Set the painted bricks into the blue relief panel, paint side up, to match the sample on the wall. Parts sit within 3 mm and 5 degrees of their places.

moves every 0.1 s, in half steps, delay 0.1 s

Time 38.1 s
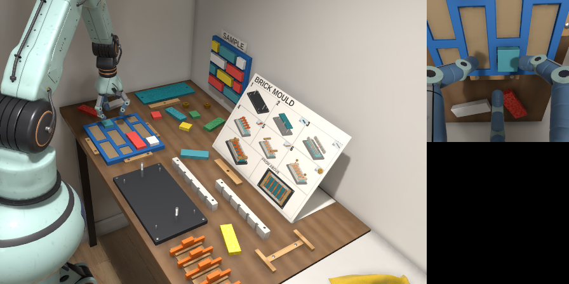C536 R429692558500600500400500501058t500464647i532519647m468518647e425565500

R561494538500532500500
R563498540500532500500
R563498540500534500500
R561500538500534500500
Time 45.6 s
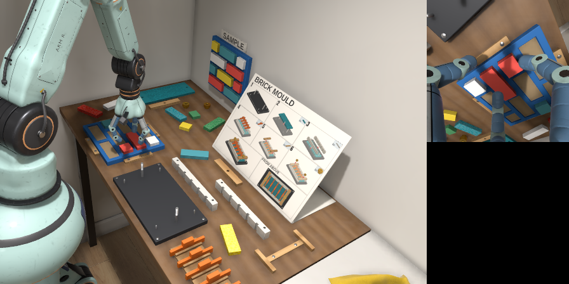C536 R456686508500600501420500560062t500461647i534519647m466520646e438547471

R572492425499534499500
R574498424499534499500
R574500421499534499500
R574500421499534499500
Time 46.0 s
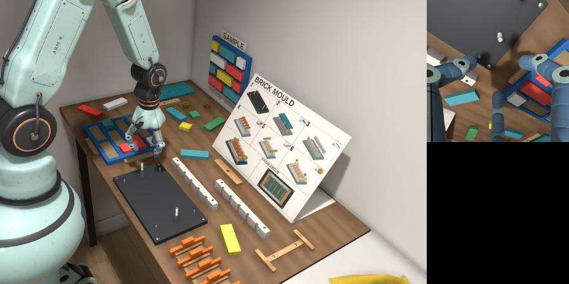C536 R473684492500600501438499579062t500461647i534519647m466520646e444545462

R575500422497534500500
R574502424497534500500
R575502422499534499500
R577502421499534499500
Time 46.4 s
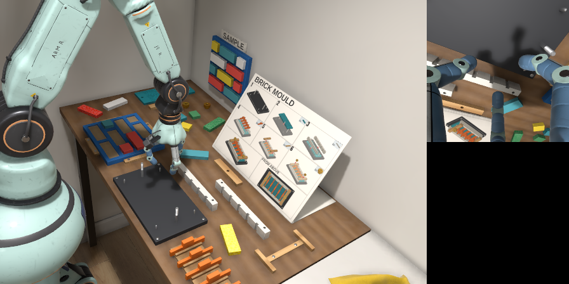C536 R489684474500600501461499592062t500461647i534519647m466520646e451546455

R575502422499534499500
R575502422499534499500
R577502421497534500500
R575500422497534500500
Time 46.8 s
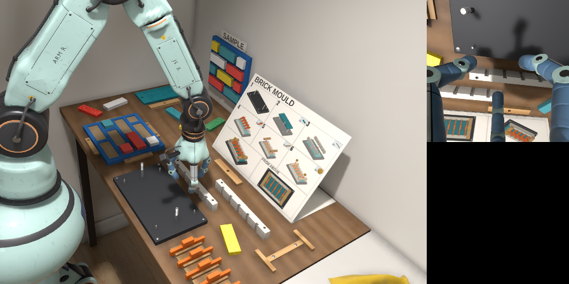C536 R506684457499600501486499599062t500461647i534519647m466520646e459550447

R575502422499534499500
R574506424499532499500
R572514422499534499500
R567528431499532499500
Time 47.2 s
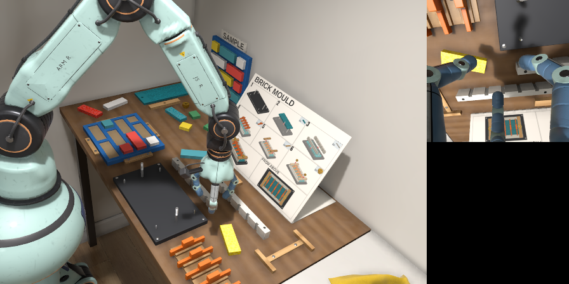C536 R523686440499600501512499599062t500461647i534519647m466520646e469556439

R556540440499528499500
R536546463499520499500
R517544483499512499500
R506526494499506499500
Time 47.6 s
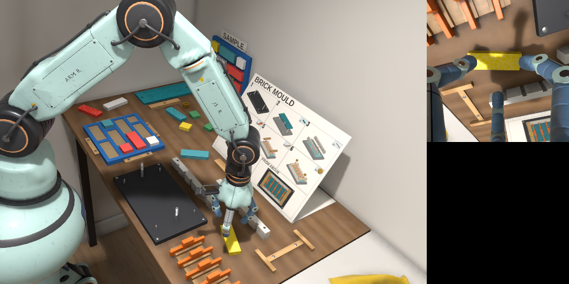C536 R531695431499600500527500596062t500461647i534519647m466520646e478564435

R501508499
hold
hold
R496524498
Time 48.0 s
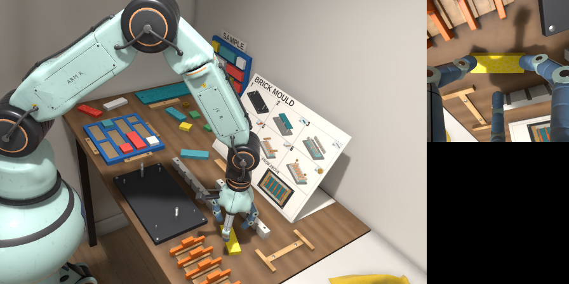C536 R532696431500600500528500596062t500461647i534519647m466520646e479565435

R492548497
R494550497
R500538500
R499524501
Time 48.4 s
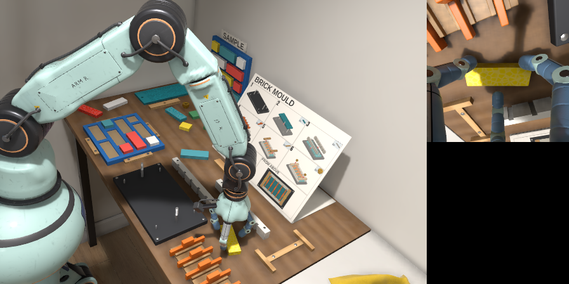C536 R530706431500600500528500596062t500461647i534519647m466520646e483571435

hold
hold
Rt500506500i495497500m505497500
Rt500512500i489494500m510494500
Rt500512500m510494500
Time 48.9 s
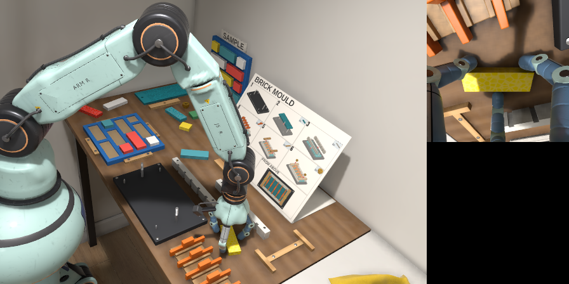C536 R530707431500600500528500596057t500464647i532518647m468518646e484571435

Rt500502499i497498499m503498499
Rt500502498i496498498m505497498
Rt500505498i494498498m508495497
R500496500m508496498
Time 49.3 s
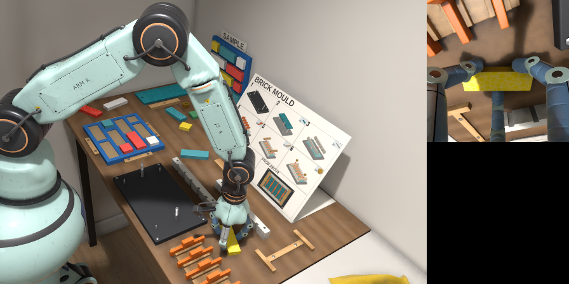C536 R530707431500600500528500596045t500470646i526514646m472516646e484571435

R500478500m507496499
R500456500t500503500i495500499
R497430503
R488416511m507495498
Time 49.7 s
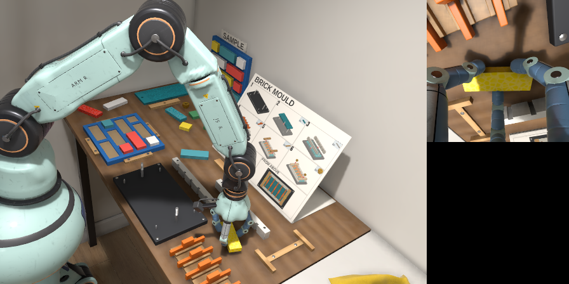C536 R530700431500600500528500596042t500473646i524513646m472516647e479565435

R467426537500496500500
R445448561500492500500
R432470573499492501500
R428486578500494503500i496501499
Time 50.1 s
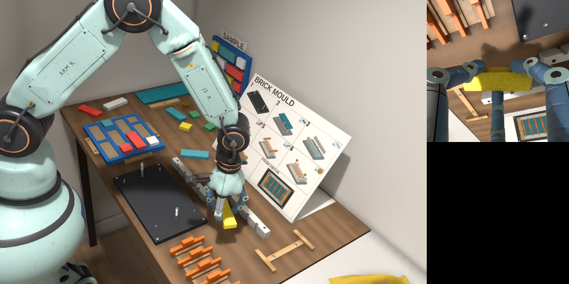C536 R521686440501600500524500597042t500473646i524513646m472516647e466554441

R426494582501492501500
R426498579501492501500
R426500579501492501500
R427500580500492500500
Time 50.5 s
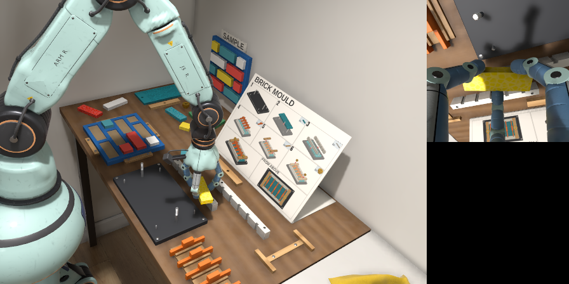C536 R505684458500600500519500598042t500473646i524514646m472516647e457549449

R426500582500494500500
R425500580501494501500
R426500579501492501500
R426502582501492501500
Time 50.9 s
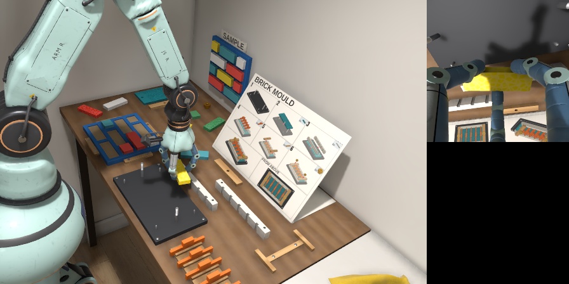C536 R488684476501600499514501599042t500473646i524514646m472516647e449546456

R426502582501492501500
R426500582501492501500
R427500580501492501500
R426500582501492501500
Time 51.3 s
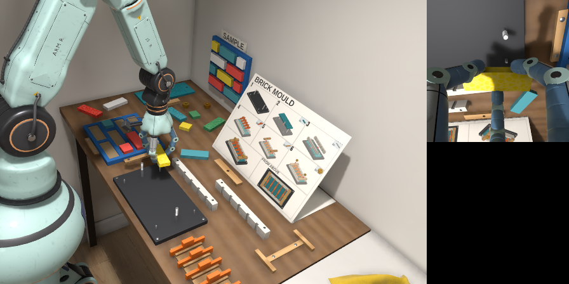C536 R471685493501600499507501600042t500473646i524514646m472516647e442546464

R426500582501494501500
R426502582501494501500
R425502583501492501500
R426502582501492501500
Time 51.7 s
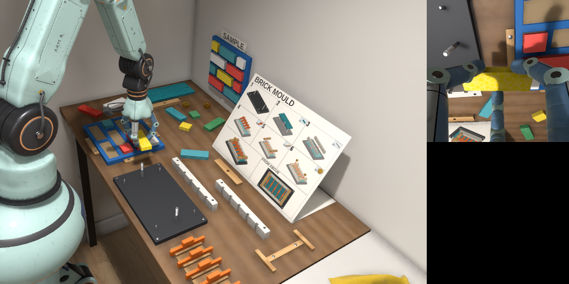C536 R455685511501600499502501600042t500473646i524514646m472516647e435547473

R427510580501492501500
R429520579501492501500
R438538571503494503500
R448554558503494503500
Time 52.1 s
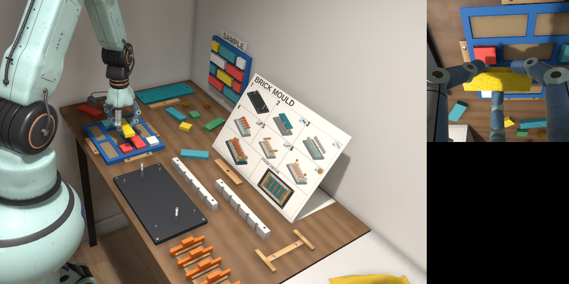C536 R439688528501600499496501600042t500473646i524514646m472516647e430553485

R468556536501496501500
R487548518
R497530506501498501500
hold
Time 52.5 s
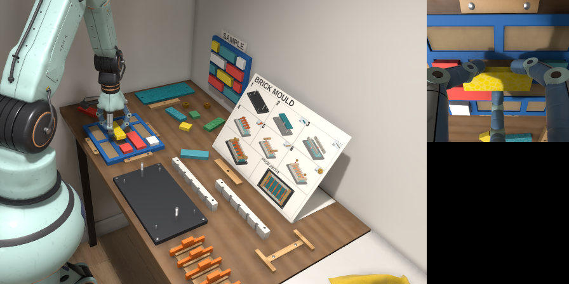C536 R432699535500600499494501600042t500473646i524514646m472516647e429560494

Rm508496497
hold
hold
R501506501
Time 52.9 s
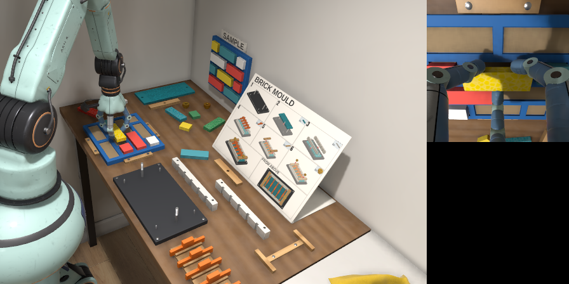C536 R432699535500600500493500600042t500473646i524514646m472516647e429560494

R501512501500498500500
R500512503
R499510501
R499510499
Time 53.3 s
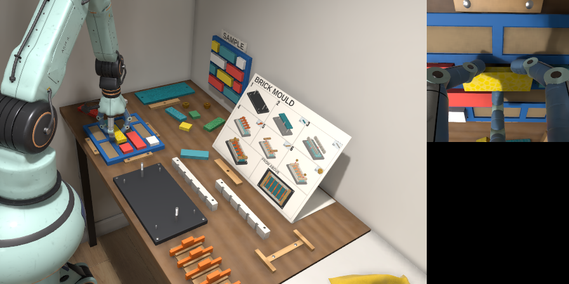C536 R433701535500600500492500600042t500473646i524514646m472516647e430562496

R500508497t500502499i497500499m506497498
Rt500501500i499500500m502499500
R500500500t500499500i501501500m499500500
Rt500496500i503502500m497501500
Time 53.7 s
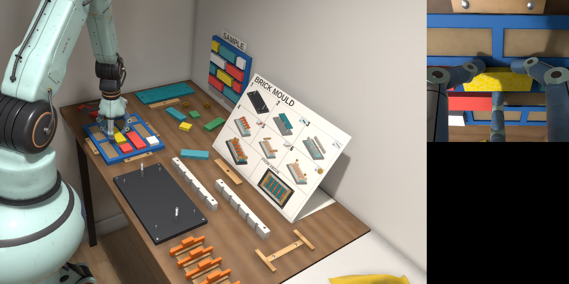C536 R433703535500600500492500600043t500473646i525513646m472517647e430562496

Rt500494500i504503500m495502500
Rt500492500i506504500m495503500
Rt500495500i504503500
hold
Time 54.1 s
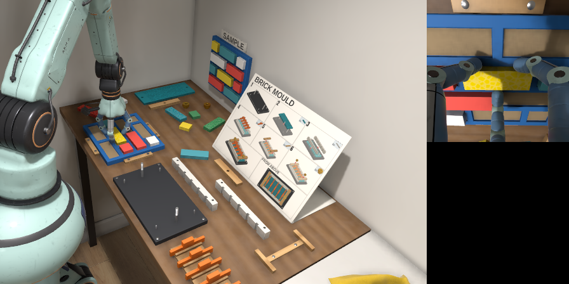C536 R433703535500600500492500600055t500465646i529517646m468518647e430562496

hold
hold
R500480500m499501499
R498460504t500497500i503502500m496503499
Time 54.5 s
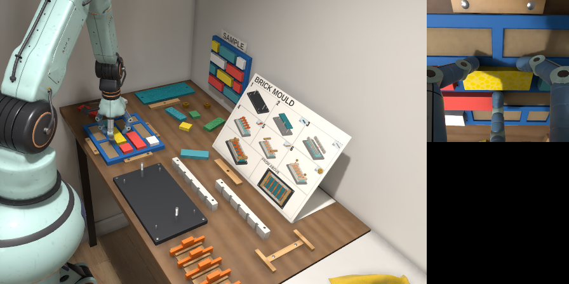C536 R433701535500600500492500600058t500464646i531518646m466520647e429561495

R484454521500494500500m500501500
R468458545500488500500m501500500
R453470564500482500500
R443484577500476500500m501499500
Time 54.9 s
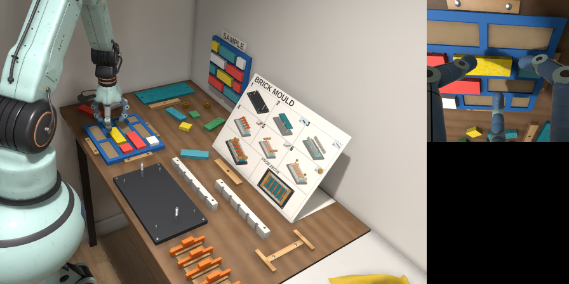C536 R426692544500600500484500599062t500461646i533519646m466520646e424558494

R440496579500472500500
R437500582500470500500
R437502582500470500500
R439504581501472501500
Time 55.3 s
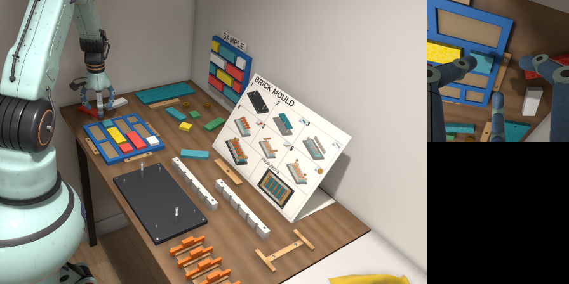C536 R412691561501600499463501593062t500461646i534520646m466520646e416566502

R443508577501474501500
R450514567501476501500
R462522550501484501500
R477524531503492500500
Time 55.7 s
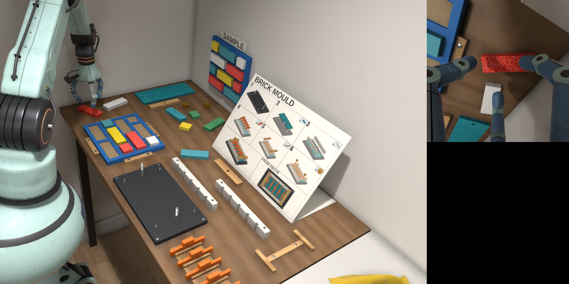C536 R401694576500600499447501585062t500461646i534520646m466520646e410576510

R490516515501496499500
hold
hold
hold
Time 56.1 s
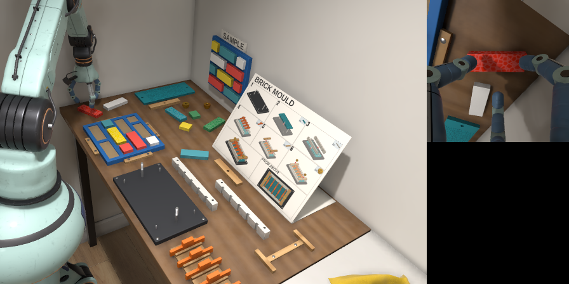C536 R400696578501600500446501584062t500461646i534520646m466520646e409578512

R499522493501500501500
R496546487
R497548491
R499538499
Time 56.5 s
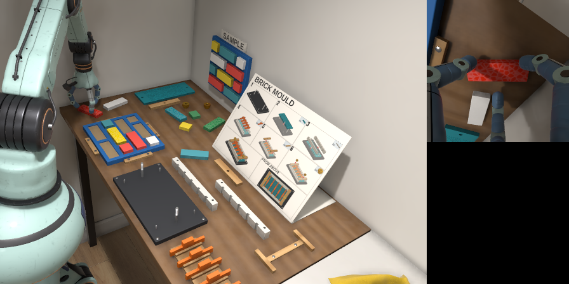C536 R399704576500600500446500584062t500461646i534520646m466520646e409581514

R500522500
hold
hold
Rt500506500i495497500m505497500
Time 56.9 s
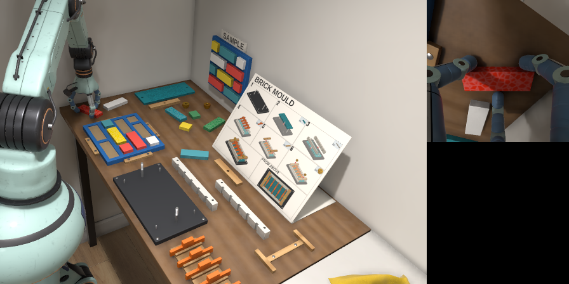C536 R399706576500600500446500584062t500461646i534520646m466520646e409583515

Rt500512500i490494500m510494500
Rt500512500m510494500
Rt500502500i498499500m502498500
Rt500501499i497499499m504497498
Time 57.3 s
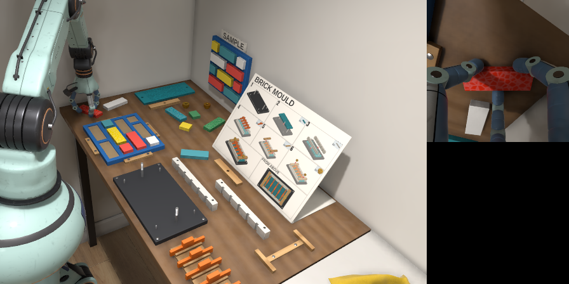C536 R399706576500600500446500584046t500470647i527515646m472516647e409583515

R500502500
R500498500t500505499i495498499m507496498
R500480500t500505499
R502460496500502500500
R508446479500508500500
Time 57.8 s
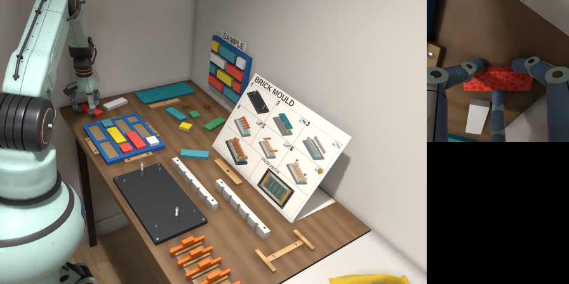C536 R399704576500600500446500584043t500472646i525514646m472516646e409580513

R516442459500516500500i496500499
R527456436500524500500
R536476419499532501500
R537492412497536500500
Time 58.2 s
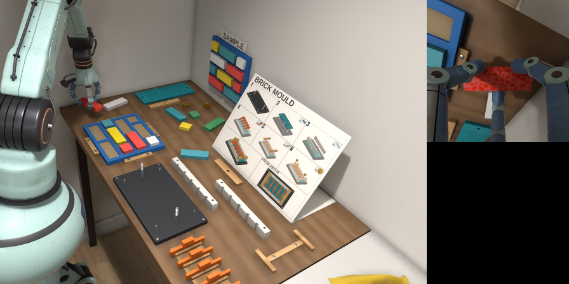C536 R404693565500600501459499591043t500472646i525514646m472516646e413567504

R536500410499536499500
R534508414500534500500
R531516423499532501500i495501499m506495498
R522524445497522500500
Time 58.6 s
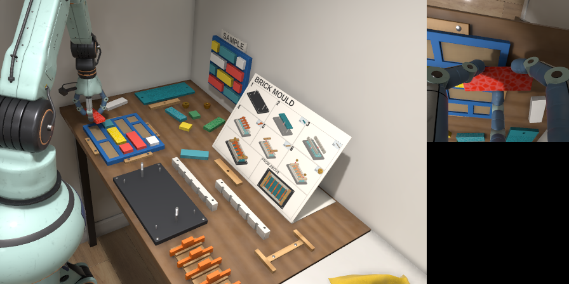C536 R412694546500600501484499599043t500472646i525514646m472516646e418560496

R515530466499512499500
R506520486i497498499m507496498
hold
hold
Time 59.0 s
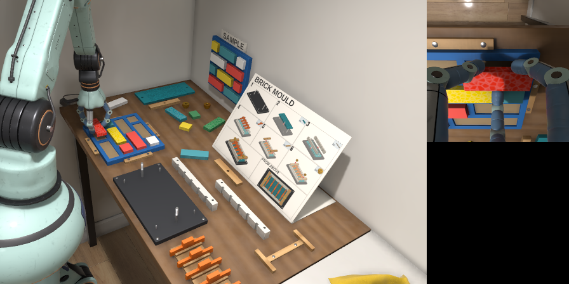C536 R415699539500600500493500600043t500472646i525514646m472516647e419561497

hold
R500508500500502500500
R500514500
R499514501
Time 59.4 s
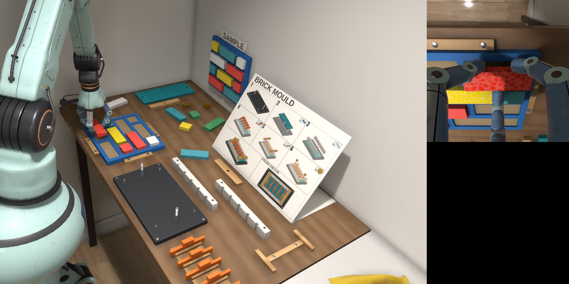C536 R415700539500600500493500600043t500472646i525513646m472516647e419562498

R499510501i495500499
R500508500
R500506500t500502499i497500499m505496499
R500504500t500501500i499500500m502499500
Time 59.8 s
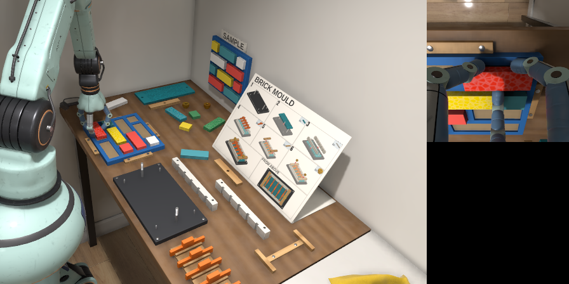C536 R415702539500600500494500600043t500472646i524513646m472516647e419563500

Rt500499500i501500500m499501500
Rt500497500i503502500m497502500
Rt500495500i505503500m496503500
hold
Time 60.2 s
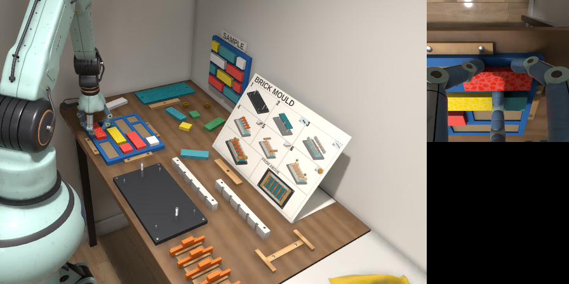C536 R415703539500600500494500600047t500470646i526514646m471517647e419563500

Rm497502500
hold
Rm498501500
Rm498501500
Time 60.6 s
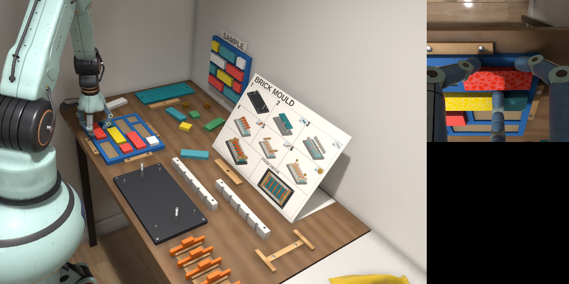C536 R415703539500600500494500600054t500467646i530516646m468519646e419563500

Rm498501500
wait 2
R500480500
R501460504t500495500i503502500m496503500
R504452527500504500500i504503500m499501500
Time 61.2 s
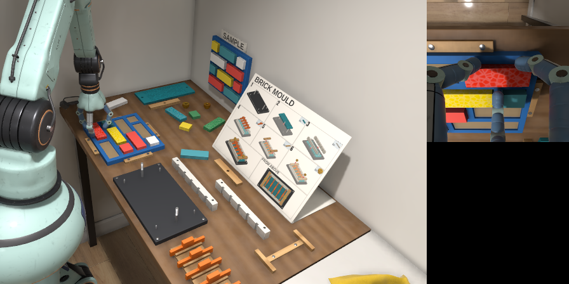C536 R415698540500600501494499600056t500466646i530516646m466520646e419560497

R509458555500508500500
R514472581500514500500t500498500m501499500
R515486597500520500500
R516494604500522500500
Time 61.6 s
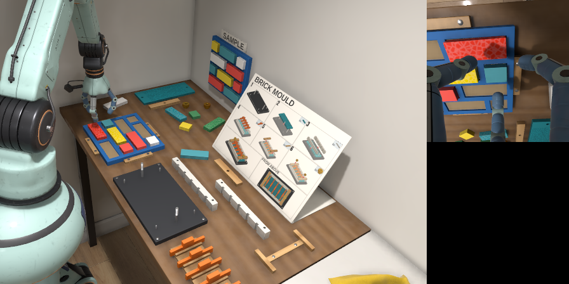C536 R417692556500600500504500600062t500462646i534519646m465520646e419563500

R519498604500522500500i500501500
R518502602500520500500
R516506601501516499500
R515510597501510499500
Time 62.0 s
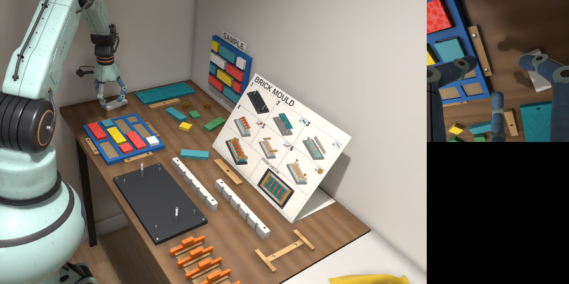C536 R421692579500600499519501598062t500461646i534519646m466520646e420577510

R515514585
R511522564
R506526541
R504516518
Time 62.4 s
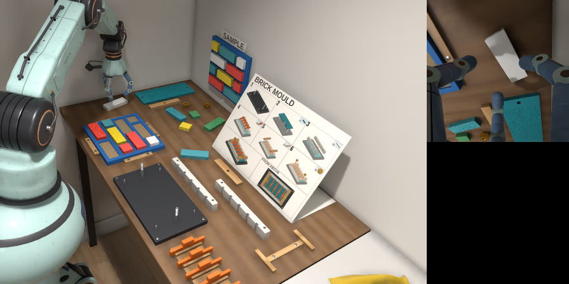C536 R423696593500600499520501598062t500461646i534520646m466520646e420592518

hold
R500500500
hold
R499504501
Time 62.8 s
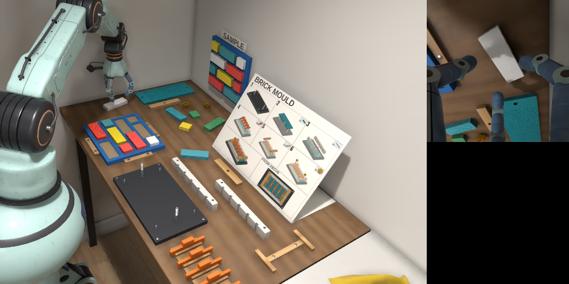C536 R423696594500600500520500598062t500461646i534520646m466520646e420592518

R499522501
R497542500
R499544501
R499536501
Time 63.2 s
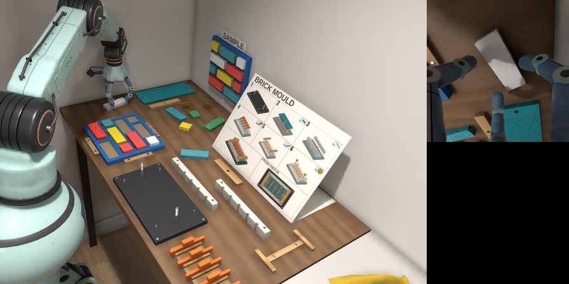C536 R423704594500600500520500598062t500461646i534520646m466520646e420597520

R500520500
hold
R500500500
Rt500505500i495497500m505497500
Rt500512500i490494500m510494500
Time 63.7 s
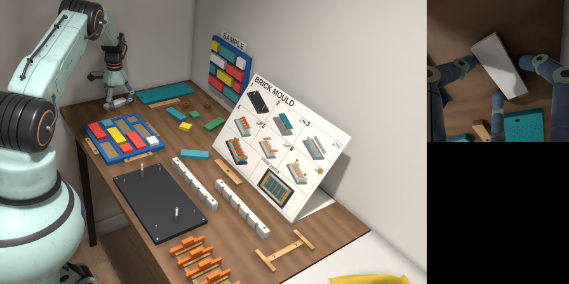C536 R423706594500600500520500598062t500461646i534520646m466520646e420599520

Rm510494500
Rt500501500i498499500m502499500
Rt500501499i495497498m503499499
Rt500502499
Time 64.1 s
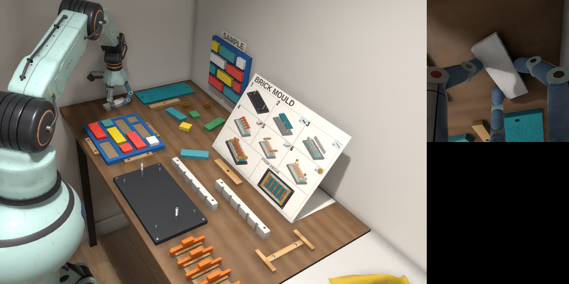C536 R423706594500600500520500598047t500469646i528516647m473515646e420598520

R500498500t500505499i493496498m505498499
R500480500
R500460497
R506448483i495496499m504500499
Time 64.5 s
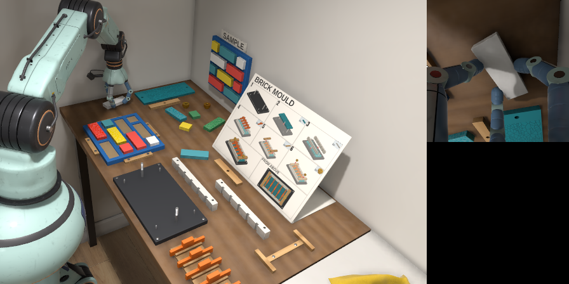C536 R423702594500600500520500598044t500471646i527516646m474514646e420595519

R513448468
R518464461500496500500
R516480462500490500500
R514490465499478501500
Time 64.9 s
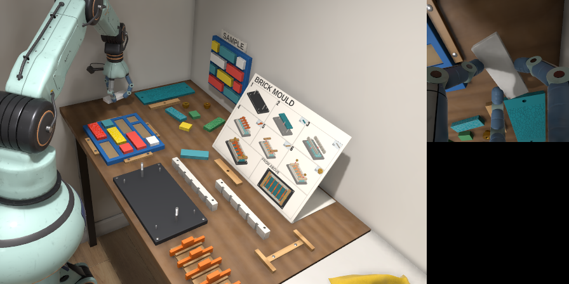C536 R426694586500600501517499599044t500471646i528516647m475514646e422584514

R512494469499468501500
R512496472500466500500
R512496472499464499500
R512498472497464500500
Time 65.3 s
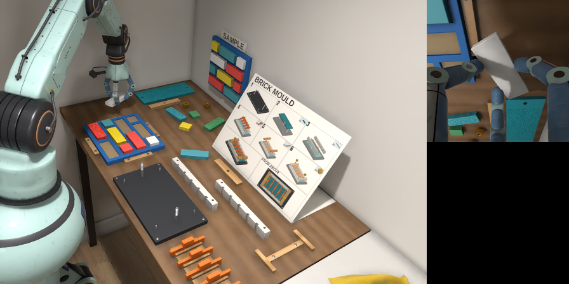C536 R429693580500600500491500600044t500471646i528516647m475514646e424578510

R512498469499466501500i494495498m503501500
R512500469500466500500
R512500472500464500500
R512500472499464501500i493497498m503498499
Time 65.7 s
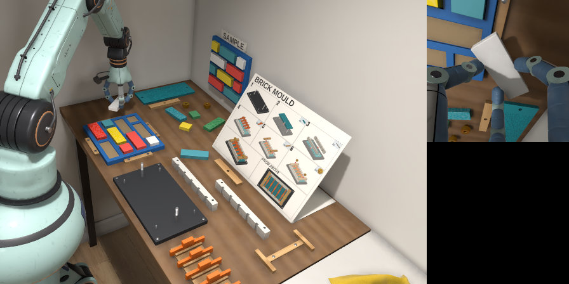C536 R431693573500600500464500593044t500471646i528516647m475515646e426574507

R511500471499466501500
R512500472500466500500
R512502472500464500500
R511504471500464500500
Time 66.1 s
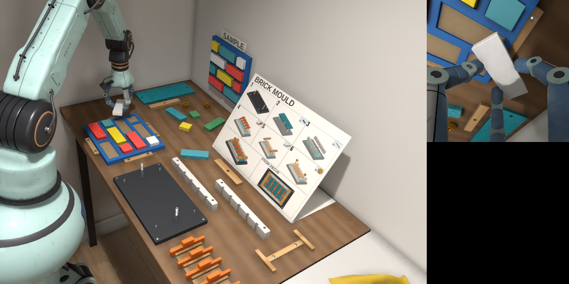C536 R434693567500600500440500580044t500472646i527516647m475513646e427571504

R511504471500466500500i495495498m504500499
R512504472499466499500
R512506472500466500500
R510510473500464500500
